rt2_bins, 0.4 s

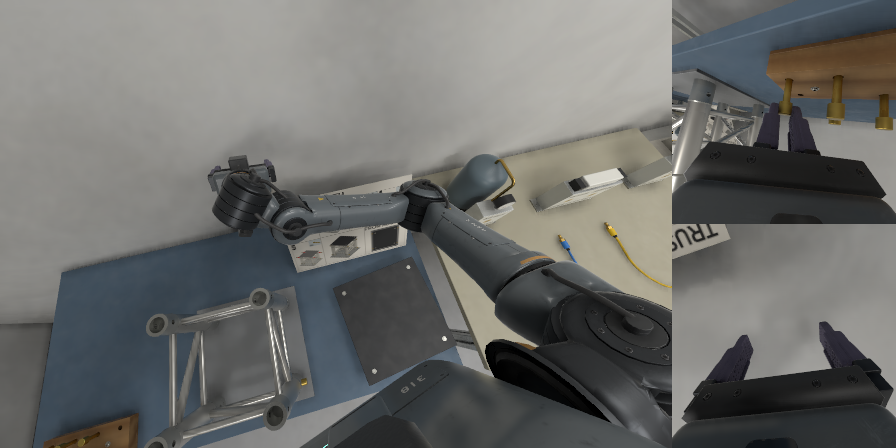R 580 2 1158, 77 -7 -63, 22 96 16, 94. L 194 671 826, 55 -56 -62, 71 70 0, 17. Base. Camera 209 -28 1613, 32 -18 -93, -49 -87 0

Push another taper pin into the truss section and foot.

0 128 128 128 128 128 128 0 128 128 139 128 128 128 228 128 128 128
